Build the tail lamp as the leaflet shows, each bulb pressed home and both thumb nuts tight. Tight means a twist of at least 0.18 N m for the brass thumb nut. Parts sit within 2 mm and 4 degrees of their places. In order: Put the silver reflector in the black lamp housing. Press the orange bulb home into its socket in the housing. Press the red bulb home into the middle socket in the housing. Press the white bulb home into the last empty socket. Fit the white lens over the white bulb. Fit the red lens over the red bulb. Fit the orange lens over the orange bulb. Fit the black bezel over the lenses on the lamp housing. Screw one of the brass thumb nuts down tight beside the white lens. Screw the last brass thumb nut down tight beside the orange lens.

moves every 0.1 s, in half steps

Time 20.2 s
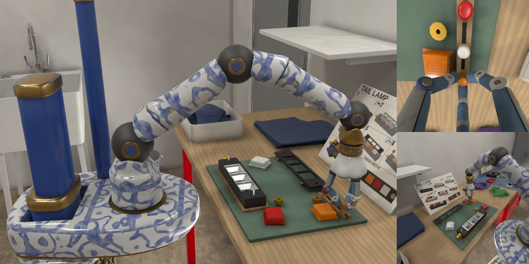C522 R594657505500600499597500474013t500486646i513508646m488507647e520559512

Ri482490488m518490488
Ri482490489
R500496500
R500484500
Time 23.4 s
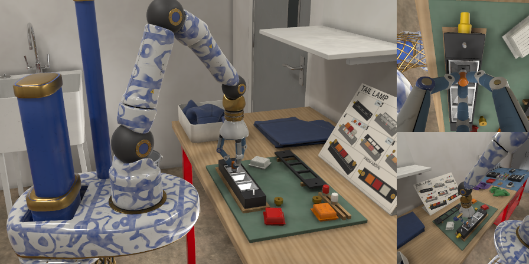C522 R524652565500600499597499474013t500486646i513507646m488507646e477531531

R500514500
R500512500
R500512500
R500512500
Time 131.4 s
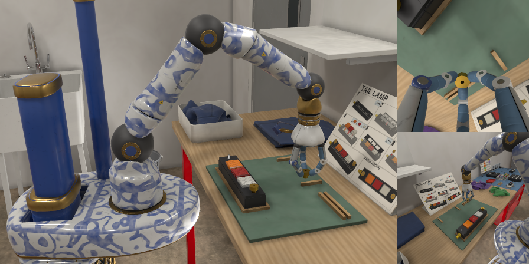C522 R571642531501600500581499559019t500481646i515509645m486509645e502541515

R442480554501400502500
R444490553499398503500
R445496555498398501500
R443500556500400500500m511492493
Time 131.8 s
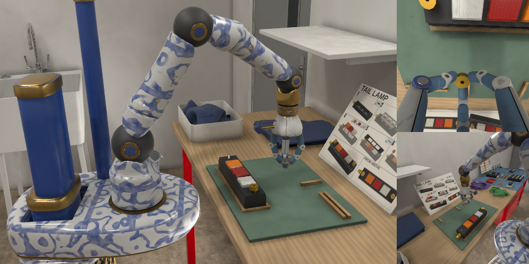C522 R559641543501600500517500599019t500481646i515509645m486509645e495536515

R443500556501400502500
R445498555501398502500
R443500556501398502500
R443500556501400502500
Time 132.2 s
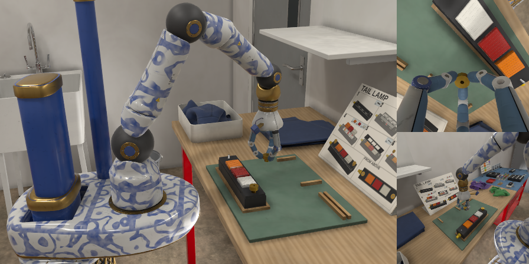C522 R546641555500600500444500583019t500481646i515509645m486508645e490534515

R443498556501400502500
R443498556501398502500
R445500555501398502500
R445500555501398502500
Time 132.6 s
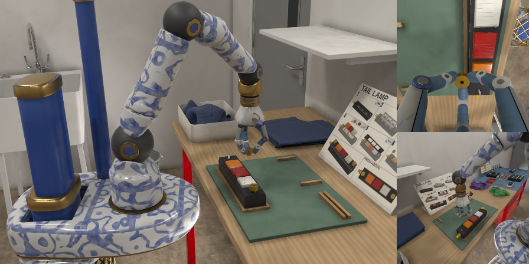C522 R534641567500600500402500521019t500481646i515509645m486508645e489533516

R443500556503402501500
R441500557503412501500
R447504550500430500500
R463514537500460500500
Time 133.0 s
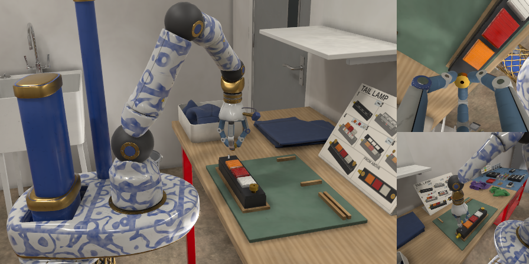C522 R522641579500600500407500463019t500481646i515509645m486508645e489534518

R479518522
R492512508503498501500
Rt500511495i489492494m510492494
hold
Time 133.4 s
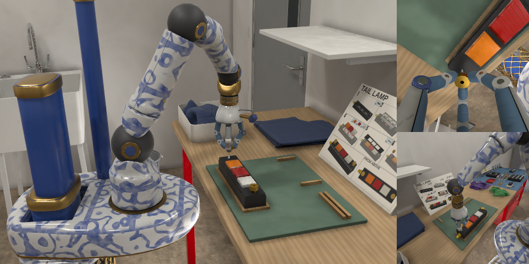C522 R521644580499600501408500460019t500481646i515509645m486508645e491535520

R500498500
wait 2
R500506500
R499514503499500498500
R497518503
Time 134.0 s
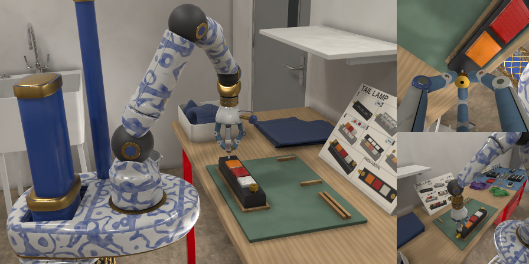C522 R520645581500600501408500460019t500481646i515509645m486508645e492535520

R498516501499500498500
R500512500
R500512500
R500508500
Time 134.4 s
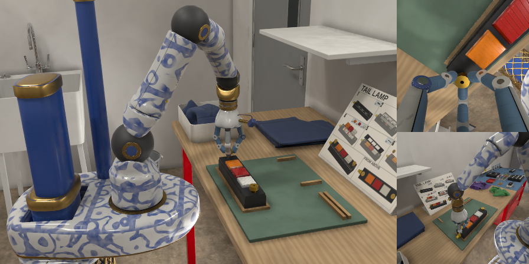C522 R520648581500600500408500460019t500481646i515509645m486508645e493536521

hold
hold
R500500500500514500500t500515493i484489491m515489491
R500502500500554500500t500521488i476485484m523485484
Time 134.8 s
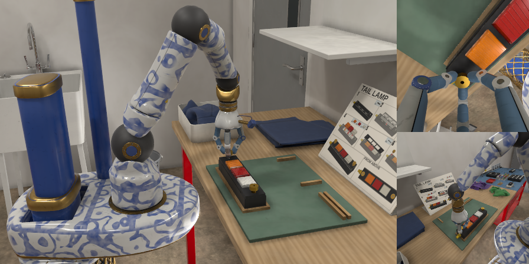C522 R520649581500600500407500464019t500481646i515508645m486508645e493536522

R500502500500590500500t500522488
R500502500500604500500m523484484
R500502500500606500500
R500500500500606500500
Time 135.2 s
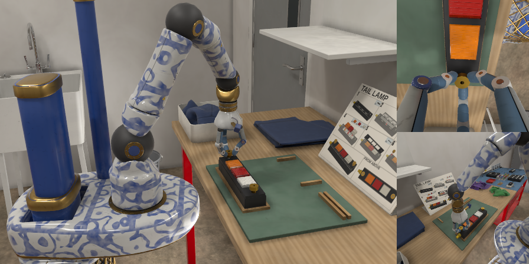C522 R520649581501600500406501535018t500482645i514508645m486508645e489535525

R500500500500606500500
R500502500500606500500
R499500498500606500500
R499500498500606500500
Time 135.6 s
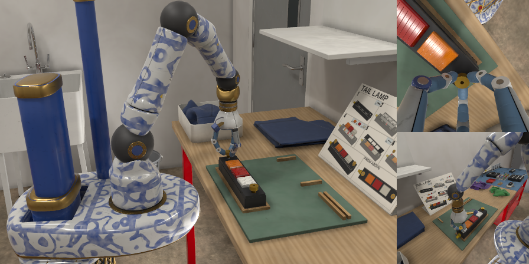C522 R520649581501600500459500591018t500482645i514509645m486509645e485534529

R497502499500608500500
R497502499500606500500
R497500499501606502500
R497500499501606502500i478484484m523483483
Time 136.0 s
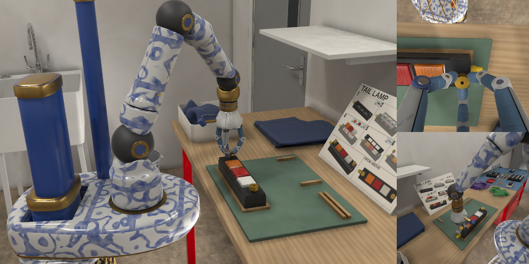C522 R520649581500600500537500593018t500482645i514509645m486509645e483533531

R498502501500606500500
R498502501500606500500
R498500501500606500500
R496500502500606500500
